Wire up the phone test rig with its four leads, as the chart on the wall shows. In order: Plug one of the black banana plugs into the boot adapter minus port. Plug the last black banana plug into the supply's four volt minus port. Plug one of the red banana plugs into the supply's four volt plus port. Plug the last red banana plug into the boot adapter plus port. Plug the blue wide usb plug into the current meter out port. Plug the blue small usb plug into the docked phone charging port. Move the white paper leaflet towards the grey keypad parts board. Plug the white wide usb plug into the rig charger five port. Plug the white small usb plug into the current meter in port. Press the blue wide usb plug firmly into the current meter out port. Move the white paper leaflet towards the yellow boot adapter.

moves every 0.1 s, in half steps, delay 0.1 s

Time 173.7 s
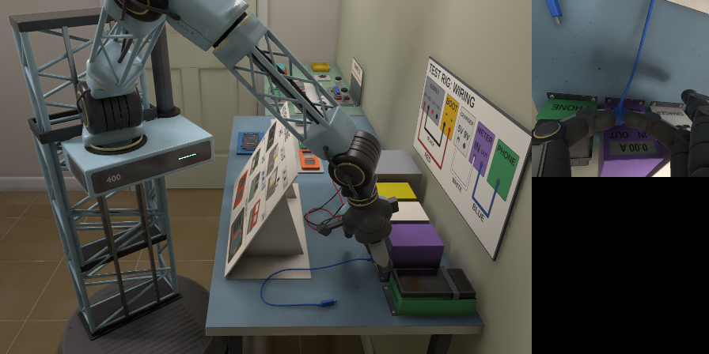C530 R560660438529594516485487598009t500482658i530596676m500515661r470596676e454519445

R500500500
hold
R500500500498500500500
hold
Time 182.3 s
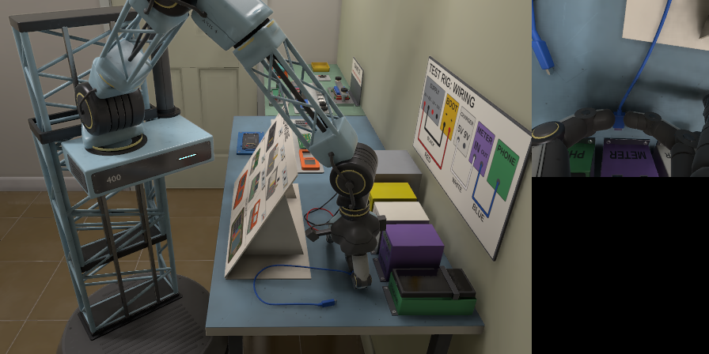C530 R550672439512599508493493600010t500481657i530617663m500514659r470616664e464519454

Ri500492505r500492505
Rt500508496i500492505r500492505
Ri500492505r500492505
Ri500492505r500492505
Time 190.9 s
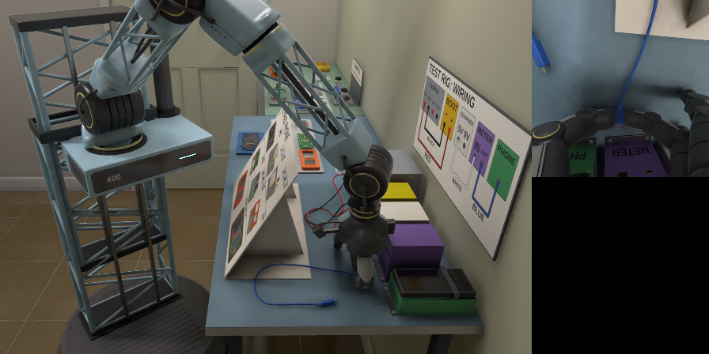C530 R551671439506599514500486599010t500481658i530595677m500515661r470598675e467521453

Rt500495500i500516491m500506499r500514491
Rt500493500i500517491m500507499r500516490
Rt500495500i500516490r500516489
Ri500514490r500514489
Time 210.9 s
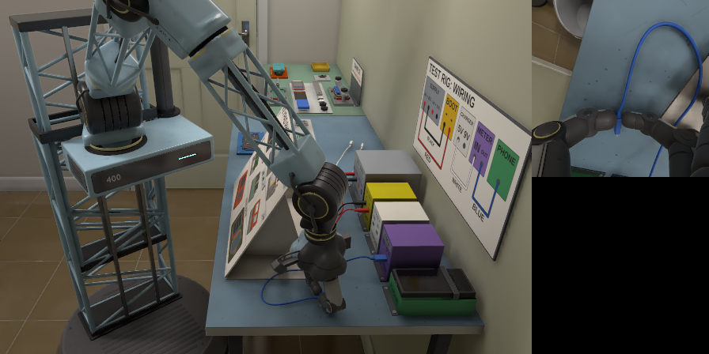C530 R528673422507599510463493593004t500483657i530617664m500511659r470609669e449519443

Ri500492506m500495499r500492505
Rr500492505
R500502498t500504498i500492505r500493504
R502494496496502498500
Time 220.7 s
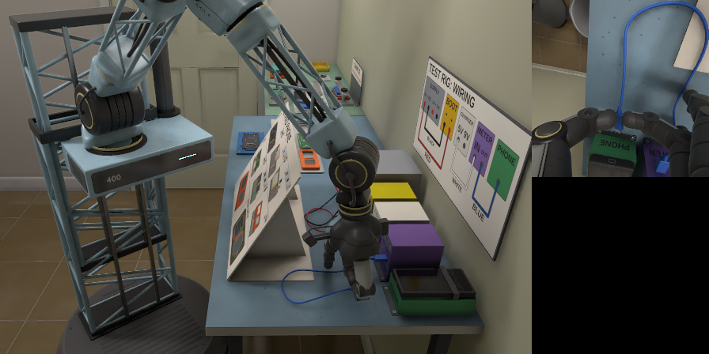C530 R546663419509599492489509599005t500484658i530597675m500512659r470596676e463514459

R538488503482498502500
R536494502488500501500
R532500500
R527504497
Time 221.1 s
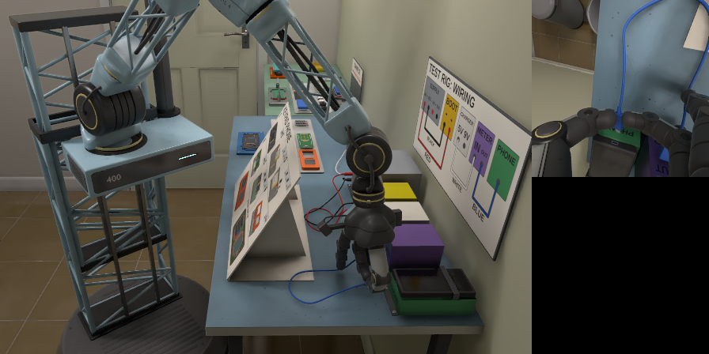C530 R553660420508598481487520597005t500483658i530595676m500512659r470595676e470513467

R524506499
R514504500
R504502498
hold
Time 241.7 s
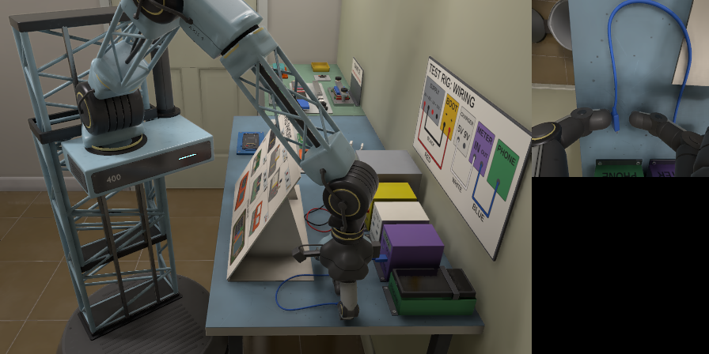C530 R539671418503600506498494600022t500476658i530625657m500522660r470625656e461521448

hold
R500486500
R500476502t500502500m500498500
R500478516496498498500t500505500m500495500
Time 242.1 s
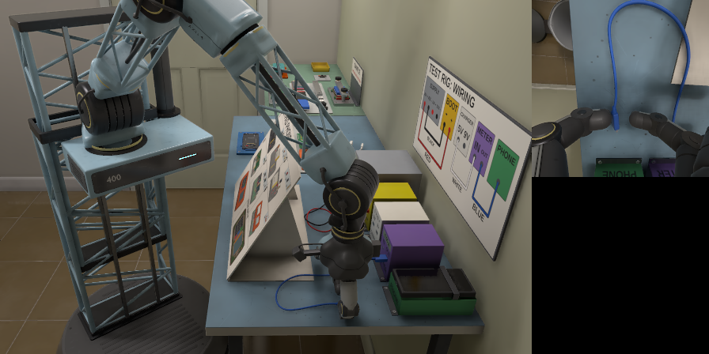C530 R539671418503600506498494600022t500476658i530625657m500522660r470625656e461520449

R498492530494494497500
R501502538492492497500t500504500m500495500
R500508534494492497500t500499500m500499499r500499501
R499512524496496500500t500501499i500497503m500496498r500497503
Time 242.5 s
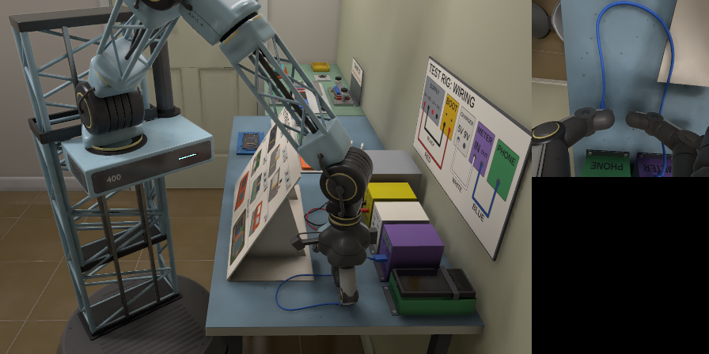C530 R539668424505600502494498600013t500481658i530625657m500517660r470625656e460516453

R499514506t500499500i500500501m500499500r500500501
R501508490
R500506480t500502500i500499500m500498500r500499500
R501504474t500503499i500495504m500494497r500495504
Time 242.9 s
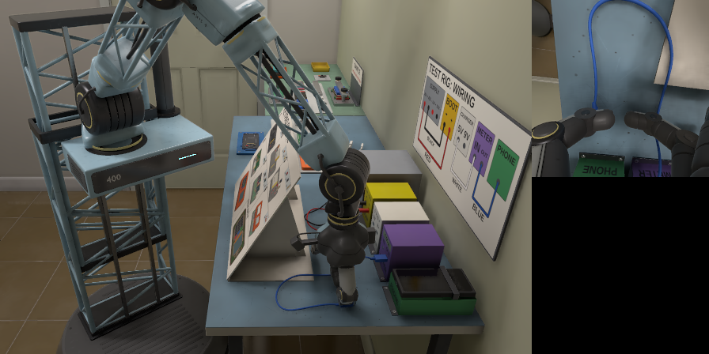C530 R539670425505600501493500600011t500481657i530624658m500515660r470624658e462516454

R501506472t500503499i500492507m500494497r500492507
R501506472t500499502i500503497m500502501r500505496
R501506474t500497504i500509492r500509492
R501506476t500495506i500507494r500508493e503510492
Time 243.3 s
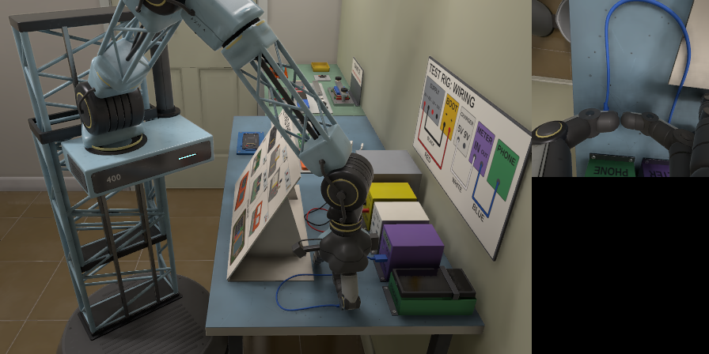C530 R539670420505600501493500600002t500487654i530618663m500512658r470619662e462518452

R500508480t500493506i500505496r500505496
R500508480t500492507
R500508480t500491507r500502498
R500508480t500491507
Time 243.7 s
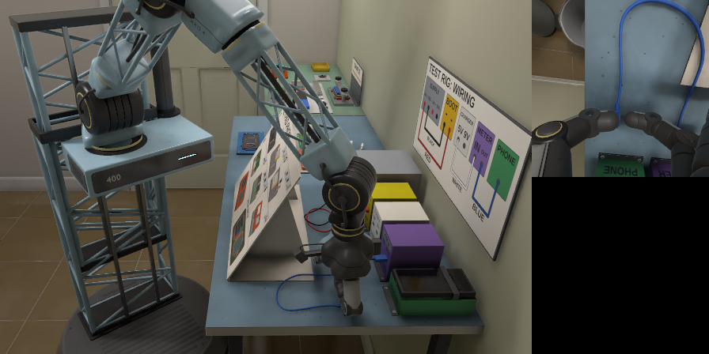C530 R540670416505600501493500600005t500486655i530625657m500515660r470624658e462519451

R500510484t500491508
R502508486t500495504
R500498486t500502498
R499500490
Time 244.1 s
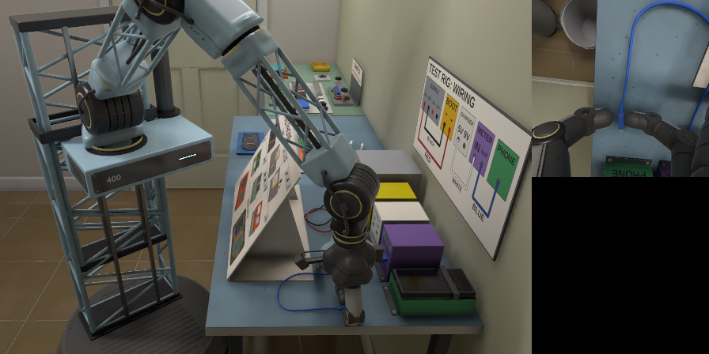C530 R540671412505600501493499600014t500478661i530624658m500515660r470625657e462521449

R501500494t500504497
hold
hold
Rt500501499
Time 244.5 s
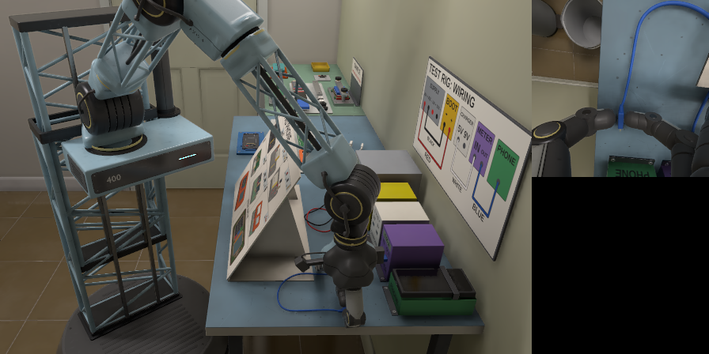C530 R540671411505600501493499600011t500481659i530624658m500515660r470625657e462522448

R500500502m500499500
R500500504t500502498i500499501m500497498r500497502
R499500512t500501500i500501499m500499500r500500499
R498500520t500501499i500500499m500498499r500500501
R499498524t500503499i500498502m500497499r500497503
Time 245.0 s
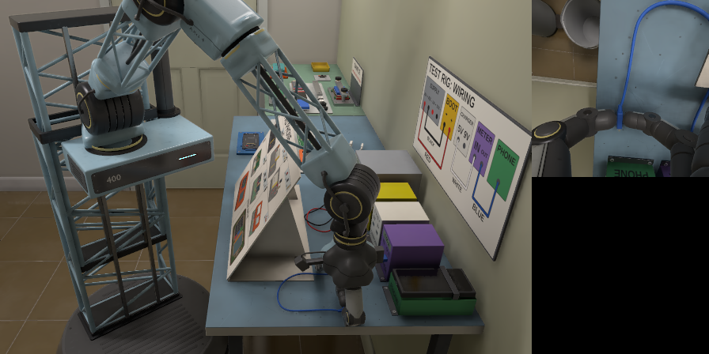C530 R540672412505600501493499600007t500483657i530624658m500513659r470622658e462521448

R501498524t500501500i500502498m500501501r500501499
R500494518t500498501i500505496m500503501
R499482510i500504496m500504502
R499478512m500503501
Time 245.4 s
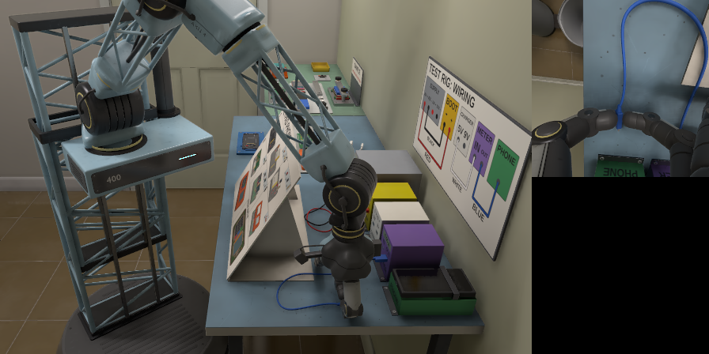C530 R540671417505600501493499600006t500484657i530622659m500514659r470623658e462519451

R497484526m500501500
R497496540t500501500m500499500
R497506544502500500500
R496512534
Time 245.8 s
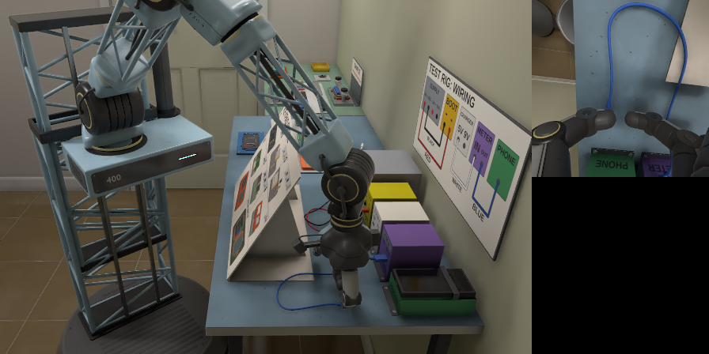C530 R540668421505600501493499600011t500482658i530625657m500516660r470624657e461516454

R498514516t500501500m500499500
R498510498
R500506484
R501504476
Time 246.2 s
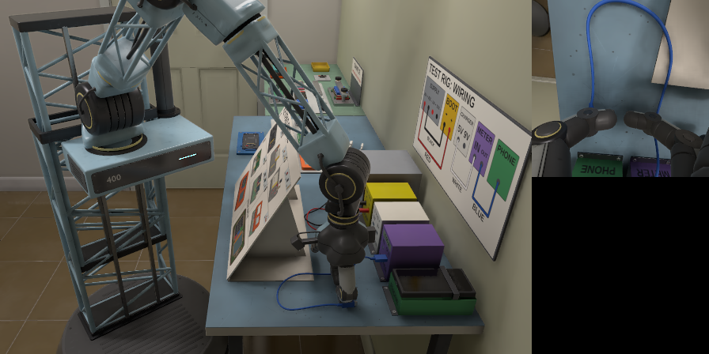C530 R539670426505600502493499600008t500483658i530625657m500515660r470624657e462516454

R501504474
R501506472
R501508472t500497502
R501508474t500496504
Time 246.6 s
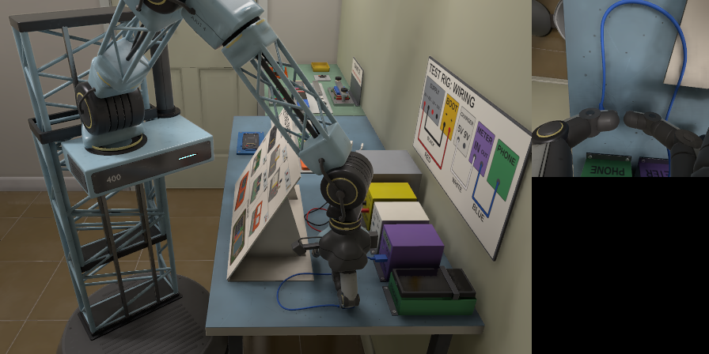C530 R539670421505600502493499600004t500487655i530625657m500514660r470624657e462518452

R501510478t500494505
R501510478t500492506
R500512480t500491507
R500512482t500490508
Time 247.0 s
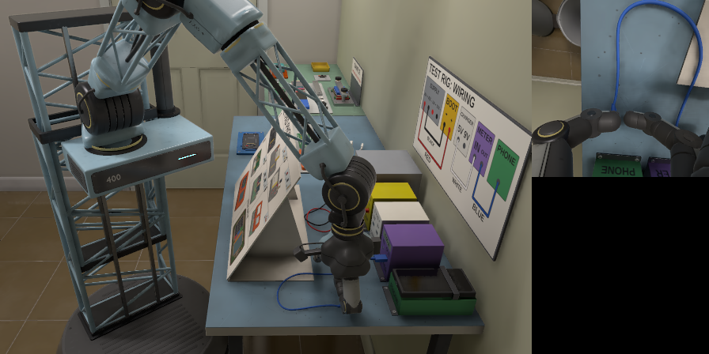C530 R540670417505600501493499600003t500488654i530625657m500514660r470624657e461519450

R500512484t500490508
R500512484t500489509
R500512484t500490509
R501504488t500498501
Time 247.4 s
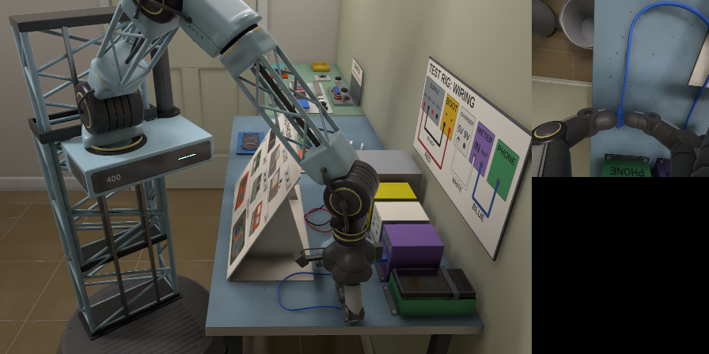C530 R540671413505600502493499600010t500481660i530625657m500514660r470624657e461521448

Rt500501500
hold
Rt500502499
Rt500502498
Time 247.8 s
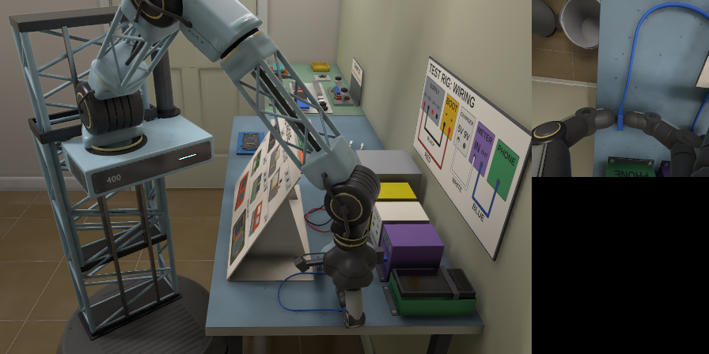C530 R540672412505600502493498600011t500480660i530625657m500514660r470624657e461522447

Rt500502498
hold
hold
R500494500
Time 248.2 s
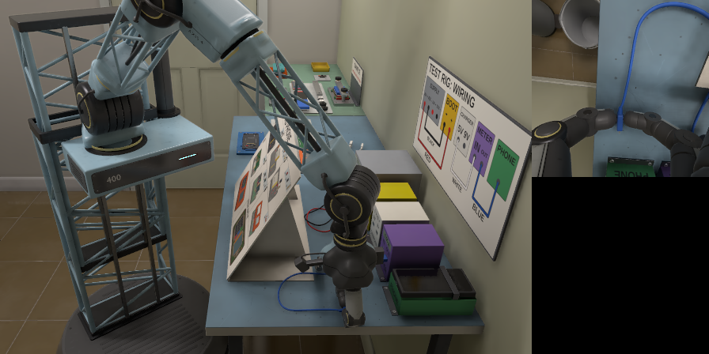C530 R540672412505600502493498600009t500482658i530625657m500514660r470624657e461522447

R500486500
R498480500
R498478498
R502484484506496497500
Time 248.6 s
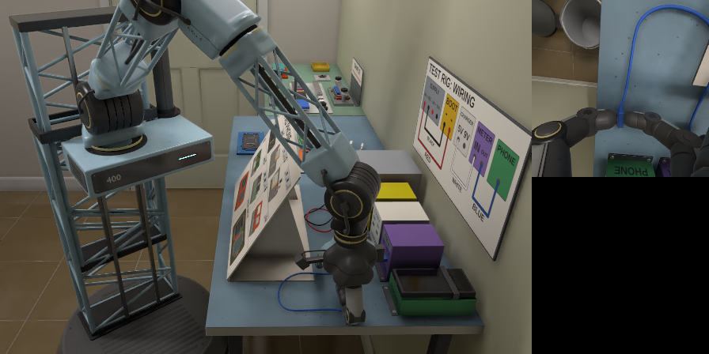C530 R540670412505600502493498600008t500483658i530625657m500514660r470624657e460521448

R506492470513490494500
R505506458517488492500
R507512463515490492500
R505518478511494493500
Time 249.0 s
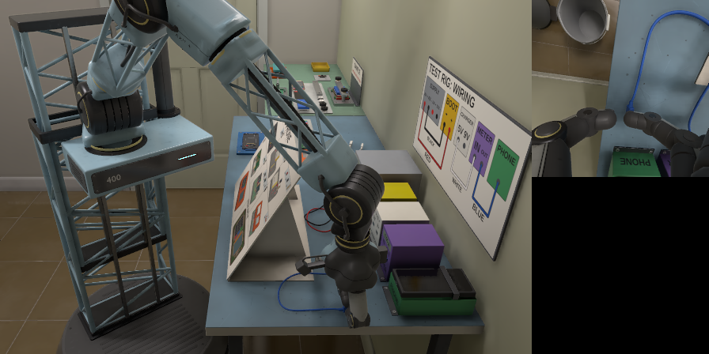C530 R541668407508599509488492599008t500483658i530625657m500514660r470624657e456524441

R501518492
R497512510
R497506522
R495504526
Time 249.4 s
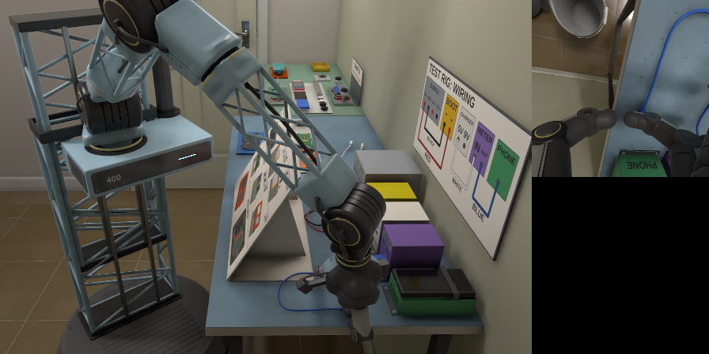C530 R541671405511598514485488598008t500483658i530625657m500514660r470624657e454529435

R495504526
R495502524
R497502522
R498502518e508492513
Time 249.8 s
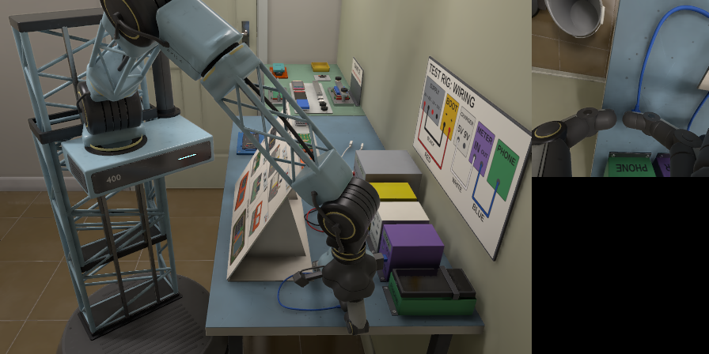C530 R540672410511598514485488598007t500483658i530625657m500513659r470624657e454527437

R498502516m500503502e509492511
R498502516m500504503e505494509
R498502514e502496504
R496502514m500505503
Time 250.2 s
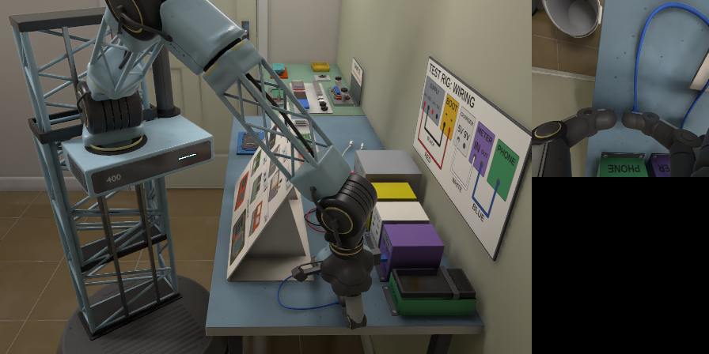C530 R540672413511598514485488598006t500483658i530625657m500512658r470624657e454525439

R498502516
R498502516m500506504
R498502514m500506504
Rm500507504
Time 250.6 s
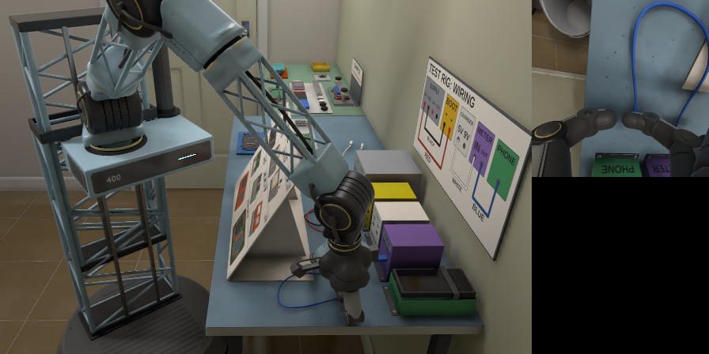C530 R540672416511598514485488598006t500483658i530625657m500512659r470624657e454524440

hold
R500504502m500507504
Rm500507504
hold
R500502502
R500500502m500508505
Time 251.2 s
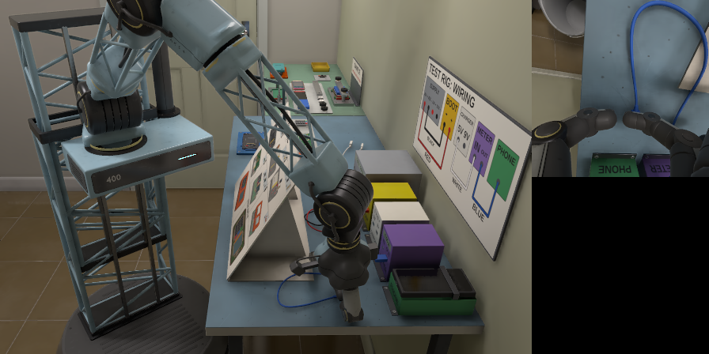C530 R539671417511598514485488598007t500483658i530625657m500513659r470624657e454524441

R498498504
R497500508500500502500
R499500512
R498502514m500503502
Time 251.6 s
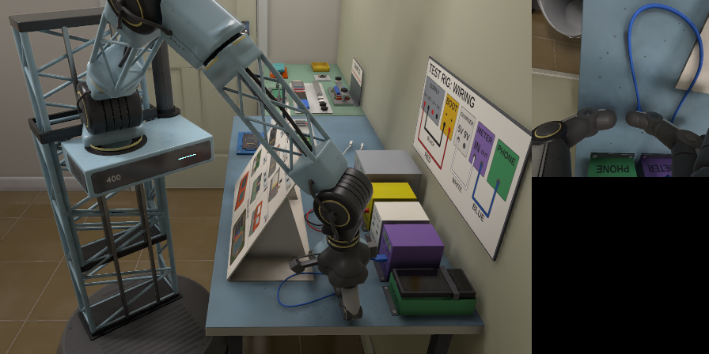C530 R539671418510598514485487598011t500483658i530625657m500517662r470624657e454523441

R498502516m500502501
R498502516500502502500
R498504514m500501500
R499504512m500501500
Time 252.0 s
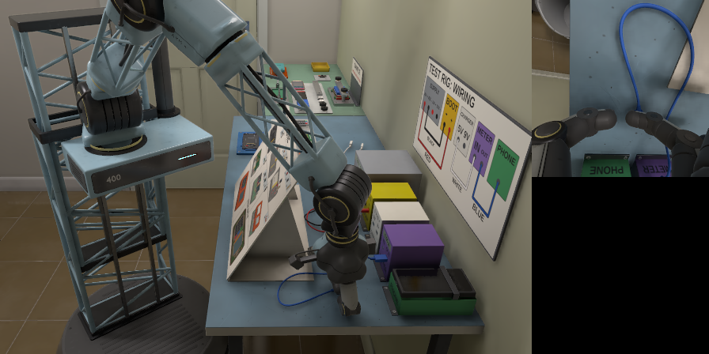C530 R539671421509599514486487598011t500483658i530625657m500517662r470624657e455522442

R497504510m500501501
R497504508m500501501
R499504506
Rm500503502
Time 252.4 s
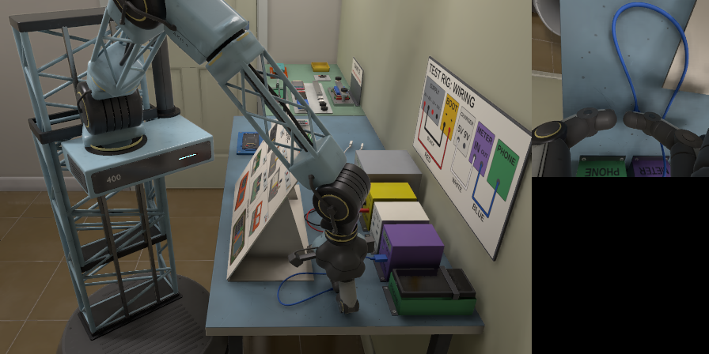C530 R538671422509599514486487598007t500483658i530625657m500513659r470624657e455522443

hold
Rm500504503
hold
Rm500505504
R498498500
R498492500
R500492502
R500494504500502500500
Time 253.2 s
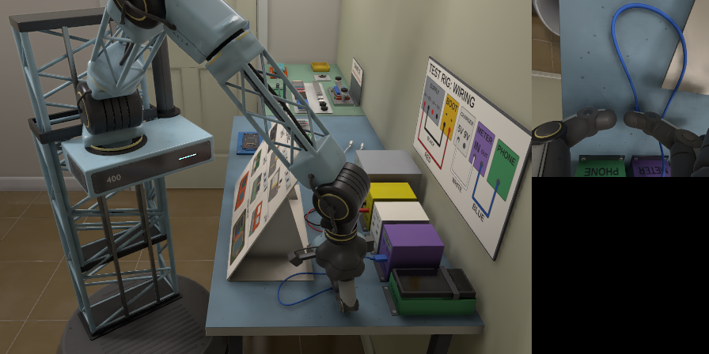C530 R538671423509599514486487598009t500483658i530625657m500516662r470624657e455521443

R499498508m500499499
R499500512500502500500m500497498
R500502514500502500500
R498504514m500498498
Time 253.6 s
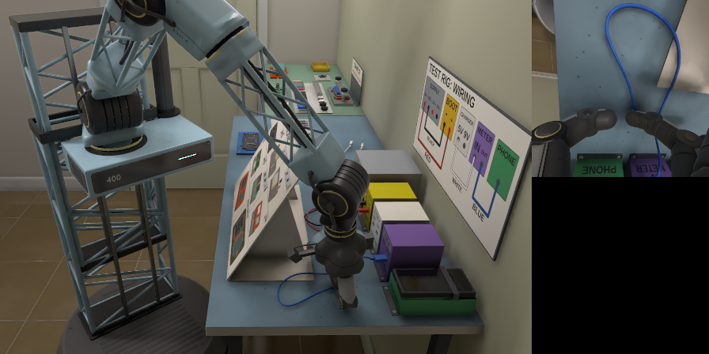C530 R538670424509599514487487598011t500483658i530625657m500517662r470624657e455520444

R499504512502502500500
R499504512
R501504510500502500500
R501504510500502500500
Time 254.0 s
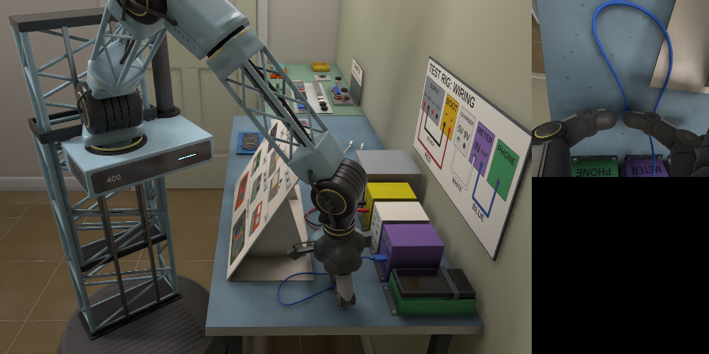C530 R538671427509598515488486598007t500483658i530625657m500514659r470624657e455520445

R499504510m500501502
R499506508m500502502
Rm500503503
hold
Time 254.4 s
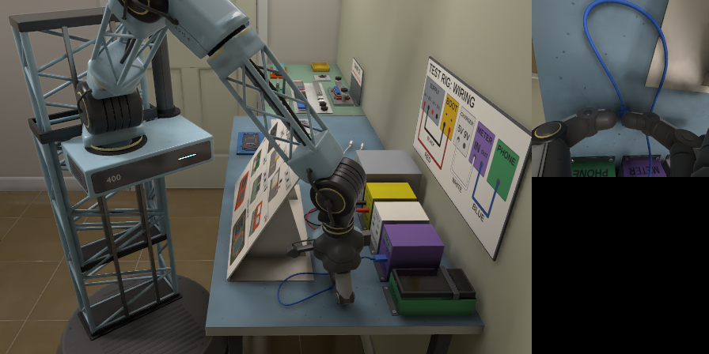C530 R538671428509598515489486599006t500483658i530625657m500512658r470624657e456520446

Rm500504504
Rm500505505
Rm500506505
R500502502
R498500504m500507505
R498500504500500502500m500507505
R495502505
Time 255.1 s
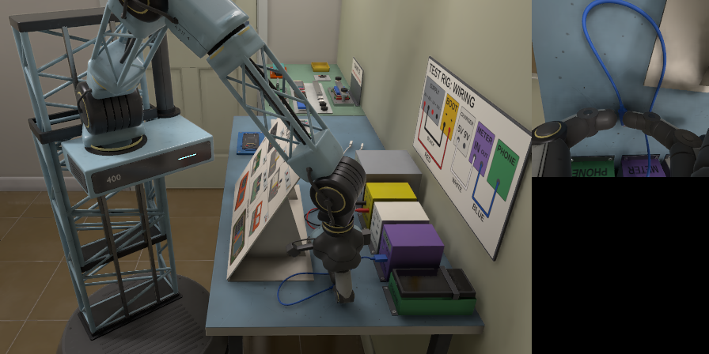C530 R538671429509598515489486598007t500483658i530625657m500513659r470624657e455519446

R495506505500498502500
R495508505500498502500
hold
R500506500m500500501
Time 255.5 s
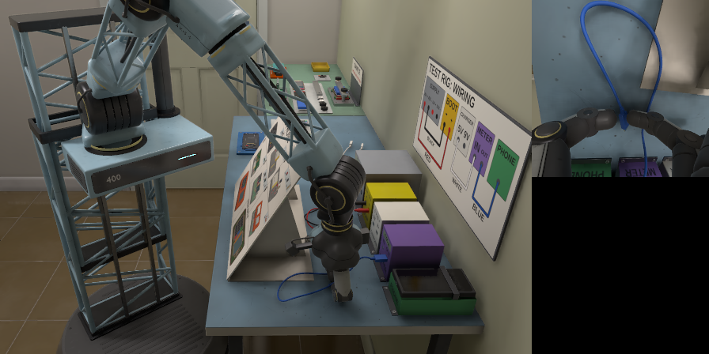C530 R537671430508599515489486598013t500483658i530625657m500519663r470624657e456519446

Rm500497498
Rt500504500m500492497
Rm500491497
Rt500499500m500497498
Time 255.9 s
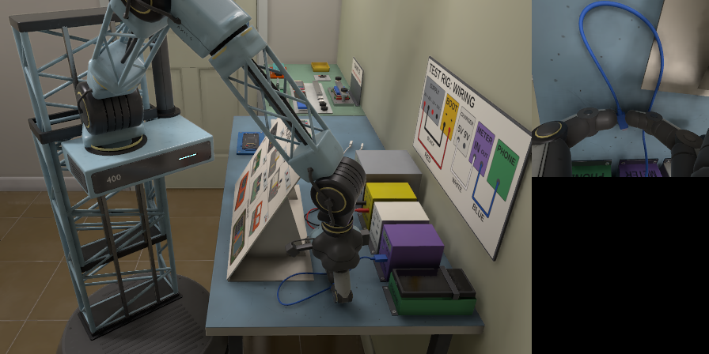C530 R537672430508599515489486598010t500483658i530625657m500517662r470624657e456519446

Rt500501498i500498502m500495496r500500501
Rt500502497i500494505m500494495r500497503
Ri500493506m500495497r500494505
Rt500503498i500492506m500495498r500493506
